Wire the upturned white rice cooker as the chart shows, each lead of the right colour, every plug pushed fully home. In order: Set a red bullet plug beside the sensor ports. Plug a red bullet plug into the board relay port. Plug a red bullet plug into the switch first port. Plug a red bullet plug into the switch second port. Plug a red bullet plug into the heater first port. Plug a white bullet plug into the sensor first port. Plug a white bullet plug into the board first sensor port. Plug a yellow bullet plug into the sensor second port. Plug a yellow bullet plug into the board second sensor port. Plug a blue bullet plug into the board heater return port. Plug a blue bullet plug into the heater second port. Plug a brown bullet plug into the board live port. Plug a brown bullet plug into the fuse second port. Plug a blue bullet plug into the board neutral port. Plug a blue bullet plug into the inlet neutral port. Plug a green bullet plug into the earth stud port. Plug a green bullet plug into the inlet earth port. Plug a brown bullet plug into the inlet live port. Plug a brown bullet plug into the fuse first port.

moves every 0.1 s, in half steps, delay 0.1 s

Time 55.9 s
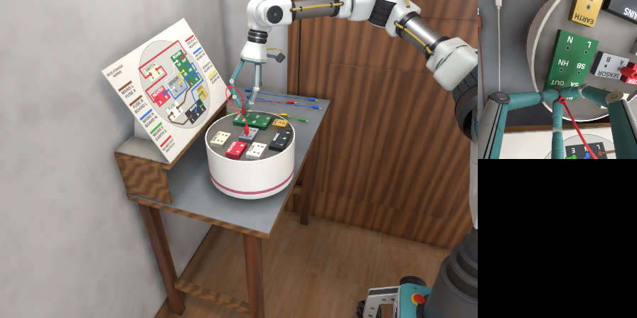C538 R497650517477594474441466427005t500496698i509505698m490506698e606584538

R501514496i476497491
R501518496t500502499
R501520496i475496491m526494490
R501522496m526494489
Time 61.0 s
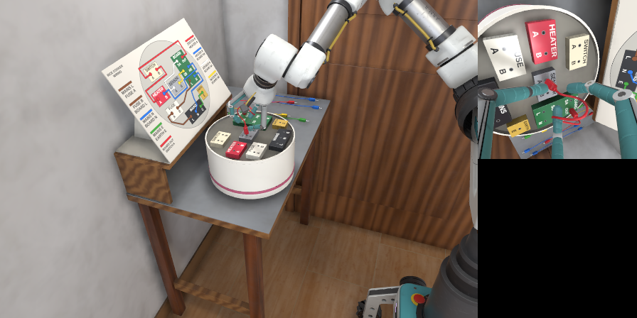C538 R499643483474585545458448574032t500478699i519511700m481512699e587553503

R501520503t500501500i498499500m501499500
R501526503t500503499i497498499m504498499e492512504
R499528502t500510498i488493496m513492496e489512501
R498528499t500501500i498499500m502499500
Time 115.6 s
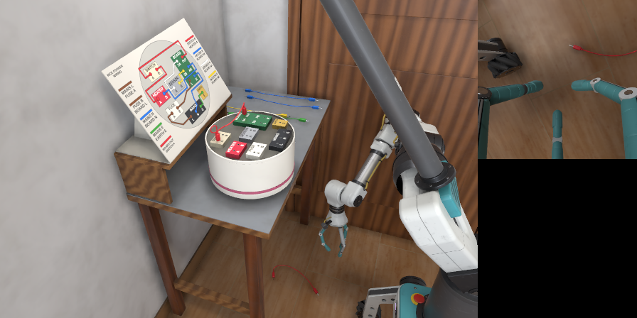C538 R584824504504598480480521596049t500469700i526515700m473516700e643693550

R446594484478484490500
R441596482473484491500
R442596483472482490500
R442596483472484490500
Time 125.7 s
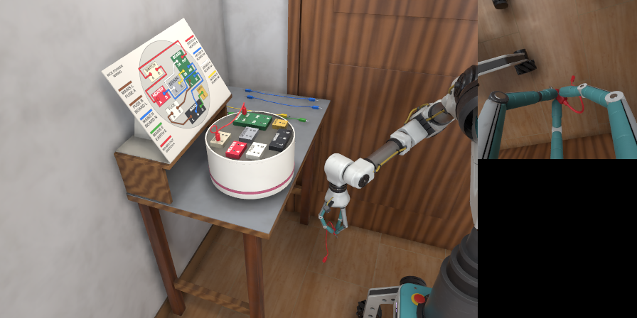C538 R574769484502600494460506592006t500494698i509505698m490505698e654678523

hold
hold
hold
hold
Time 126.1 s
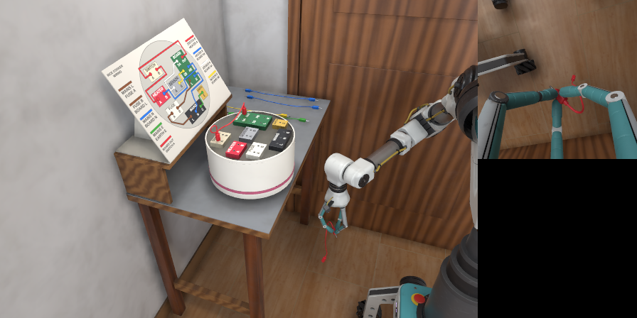C538 R574769484502600494460506592006t500494698i509505698m490505698e654678523

hold
hold
hold
hold
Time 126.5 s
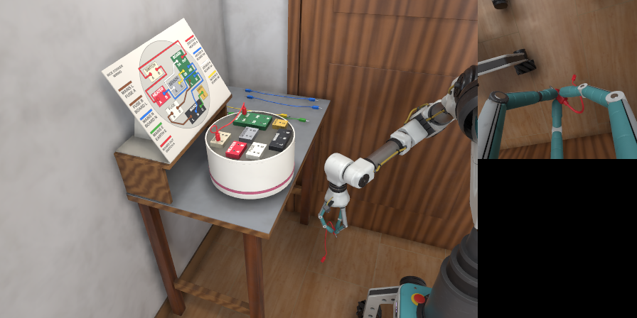C538 R574769484502600494460506592006t500494698i509505698m490505698e654678523

hold
hold
hold
hold
hold
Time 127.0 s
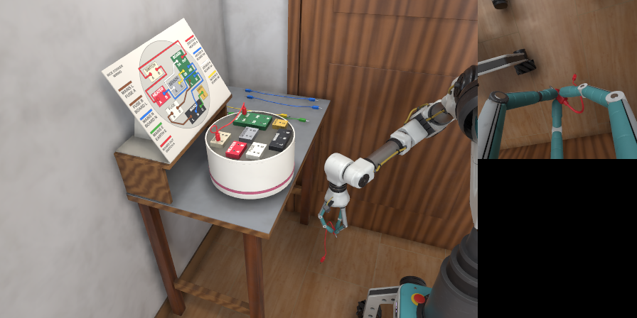C538 R574769484502600494460506592006t500494698i509505698m490505698e654678523

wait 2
R496470492503500499500
R490438486508500496500
R480396477515500492500
R475368468523500489500
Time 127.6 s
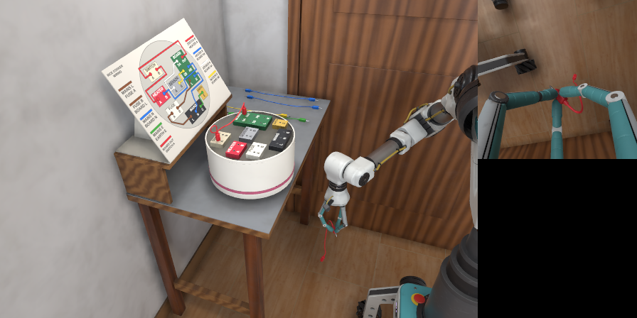C538 R574765483503600495461505592006t500494698i509505698m490505698e653678524

R474350459530500487500e386508493
R475350456532500486500i481497493e355482506
R479366461532500486500e344446525
R483388469528500486500e341408539
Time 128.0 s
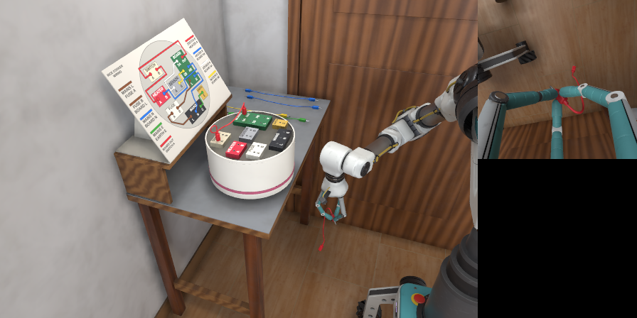C538 R570746479508599507461497592006t500494698i509505698m490505698e638680523

R487402477525500487500e347380546
R489406482523500487500e351362541
R491400484523500487500e356348527
R490392486523500487500e363340511
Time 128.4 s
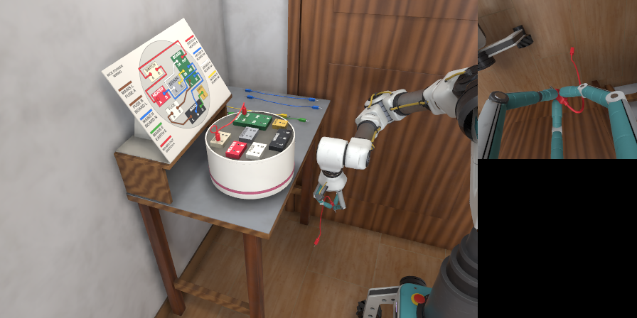C538 R567725475515596525459483590006t500494698i509505698m490505698e611663529

R490378486525502487500m520496492e370330496
R492362485527502488500e377318477
R492350485525502487500e394302469
R496342486521500488500e421282465
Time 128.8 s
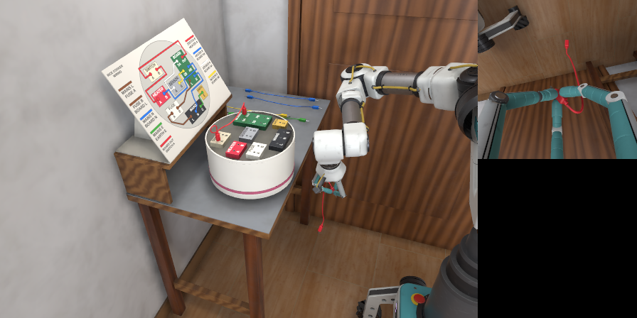C538 R566706474521590539458473587006t500494698i509505698m490505698e589636529

R496336488513502492500e455268464
R494332492e493262466
R494330494503502497500e525258462
R495330496e555266455
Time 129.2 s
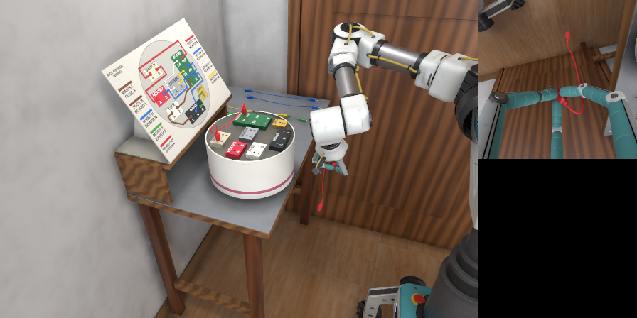C538 R565680473525584548457466583006t500494698i510505698m490505698e578599523

R495334503e579282448
R496340513e596314454
R494352536e607354471
R493366563e607408502
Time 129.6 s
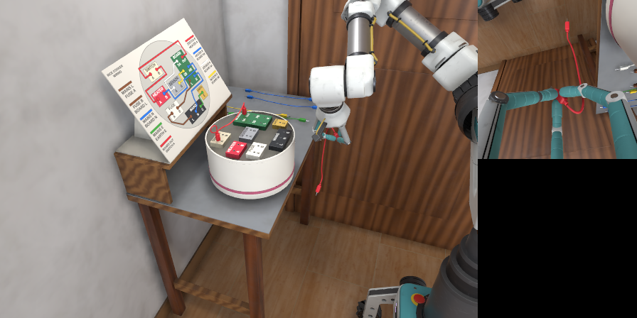C538 R564652474525584548457466583006t500494698i510505698m490505698e589562514

R495384585e597456531
R494402593e580490544
R493428582502500501500
R493460559504498506500
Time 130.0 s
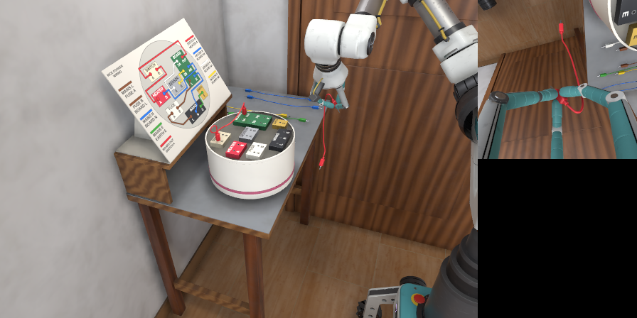C538 R563632486526585547457467584006t500494698i510505698m490505698e605550517

R490486543507494511500
R488500540509490518500
R482504547511488523500
R475508555513488525500
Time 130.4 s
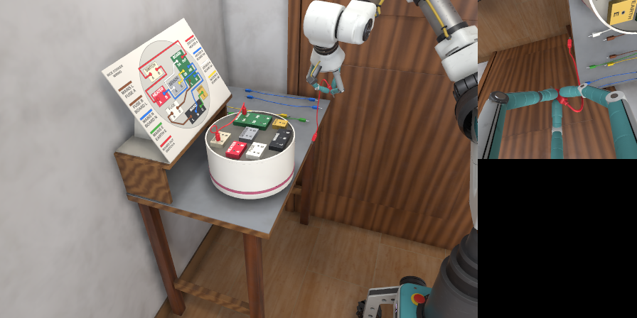C538 R561628496520585549457463582006t500494698i510505698m490505698e612552522

R459510558512488527500
R445512557510488527500
R432512551510486527500e513534532
R425512542510486527500e503528522
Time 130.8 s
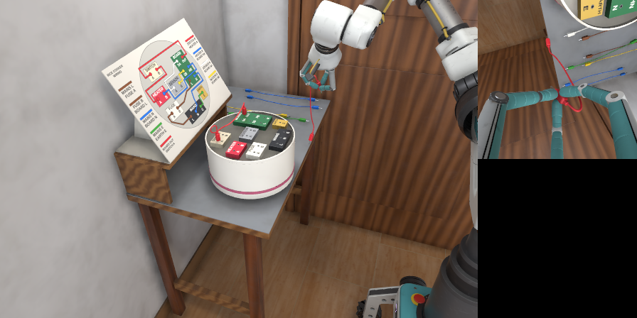C538 R555630505507583555457453577006t500494698i510505698m490505698e616557528

R420510526511486529500
R416510505511486529500
R408508484509486528500
R401504462509486528500
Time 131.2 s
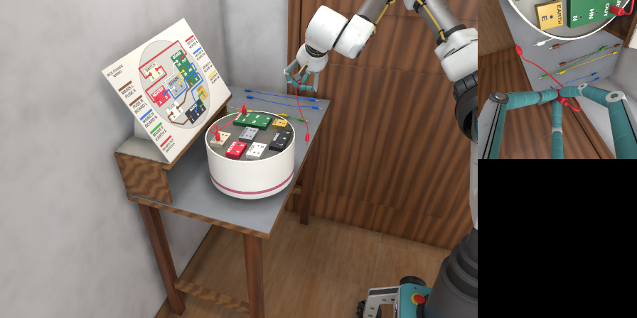C538 R539632512488579559460441570006t500494698i510505698m490505698e615560530

R392502445508488526500
R389500429506490521500e414494448
R394498420504492514500e410490436
R406496416e414490431
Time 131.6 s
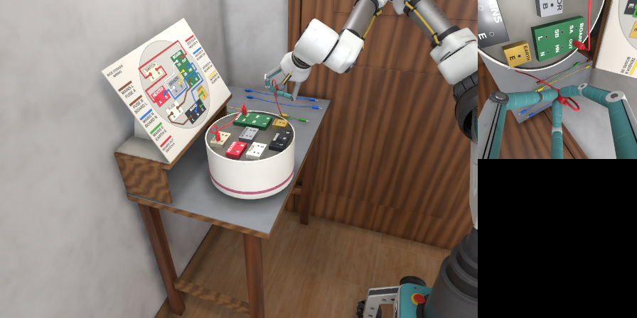C538 R521633506473574562465433565006t500494698i510505698m490505698e603560524

R422502417e421498435
R435510423e426504437
R447530432
R458550442
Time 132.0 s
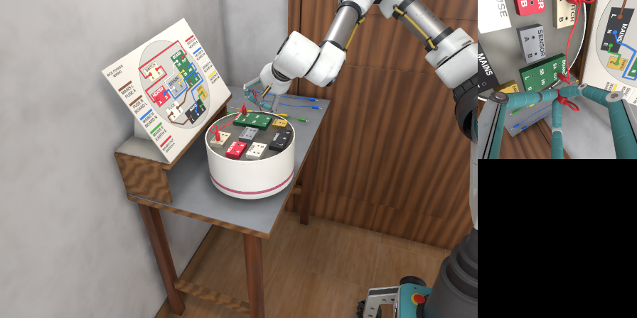C538 R506634493470572562465431564006t500494698i510505698m490505698e589559512

R468564451
R477566463
R484550471
R493528483
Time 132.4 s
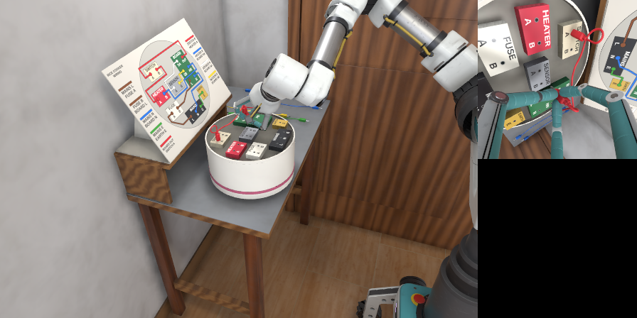C538 R500641485470572562465431564006t500494698i510505698m490505698e579563505

Rm519496493
R501502496
hold
hold
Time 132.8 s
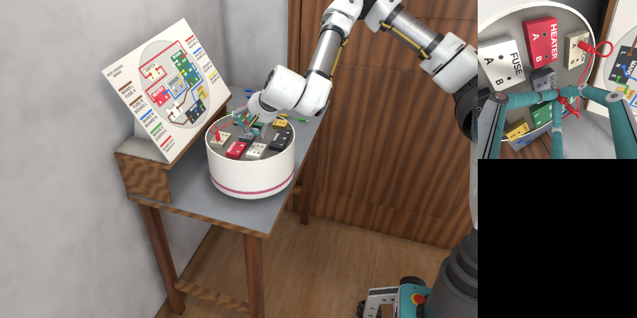C538 R498647482469572562466431564006t500494698i509505698m490505698e577565504

hold
hold
R501496496
hold
hold
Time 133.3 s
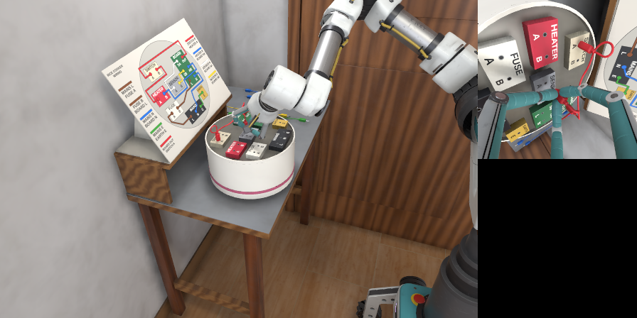C538 R498647482469572562465431564006t500494698i509505698m490505698e577565504

R491492497500502500500t500502499i475495490m525493490
R477486499500504500500t500503499m525493489
R460478501500508500500i476496491m524494490e484500478
R447474506500510500500t500502499i477496491m523495491e477500467
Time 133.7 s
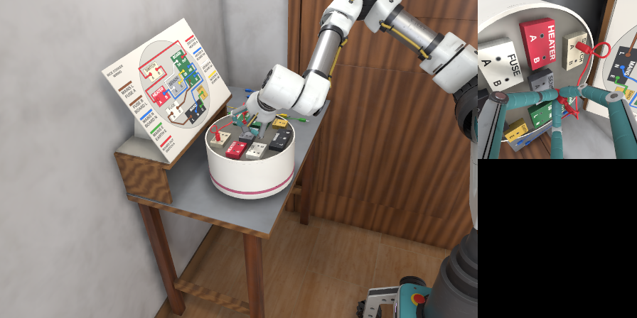C538 R498646482470573562466431564005t500494698i509505698m490504698e576565503

R439476507498512499500
R437484506498514499500
R441494506498512499500
R447502506500510500500
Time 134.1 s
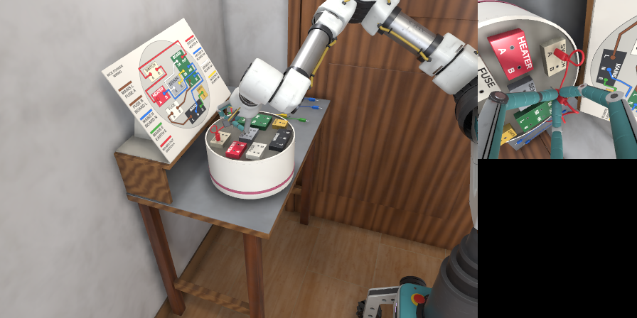C538 R489643484474573563469432566005t500494697i509505698m490504698e572566498

R465506503
R480512502502504501500
Ri476496491m524496491
hold
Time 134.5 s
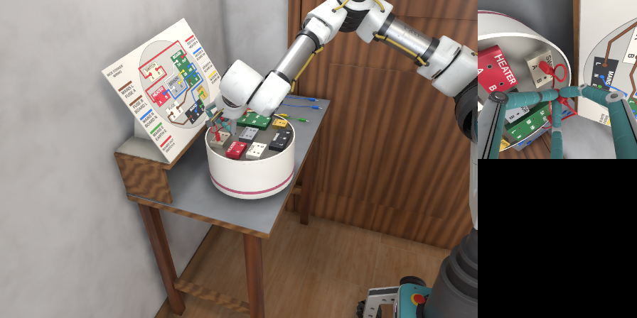C538 R481644485478574564473432568005t500494697i509505698m490504698e568569494

hold
hold
R499502497498500499500
R497506497496500499500
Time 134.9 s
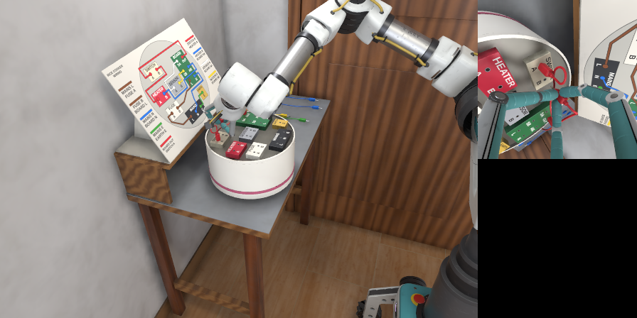C538 R481645485478573564473432568005t500495697i509505698m490505698e567570493

R497510497494500498500
R499514497494500498500
R501516498
R502516501
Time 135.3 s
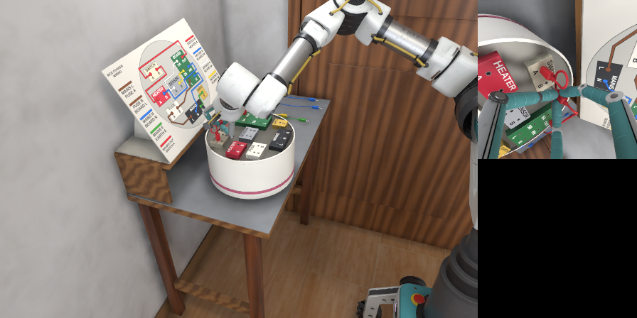C538 R480646485479575563473434570005t500495697i509505698m490505698e567571494

R503514499
R503512499
R501510496
R501510496
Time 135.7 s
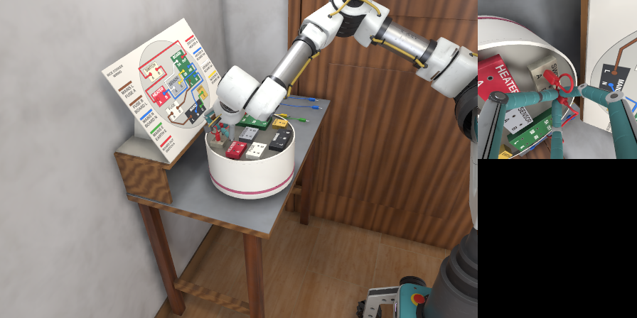C538 R480650485479576562472435571005t500495697i509505698m490505698e566572495

R501510496
R501512498
Re499500497
hold
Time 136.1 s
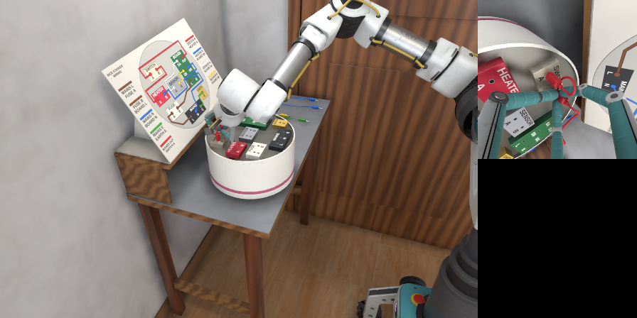C538 R480651485479576562473435570005t500495697i509505698m490505698e566573494

hold
hold
hold
Rt500501500i488498496m512497496
R499502497t500499500i500500501m500500501
